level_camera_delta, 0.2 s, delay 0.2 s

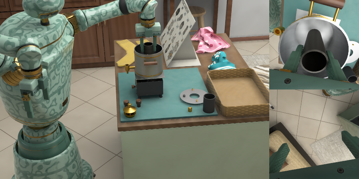R -369 739 1164, 0 100 0, 27 0 96, 110. L 32 774 1678, 0 100 0, 100 0 6, 46. Base. Camera 1024, -2 51 86, 100 4 0

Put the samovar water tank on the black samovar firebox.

R500500500500500500500 L498500498500500500490 B500500500
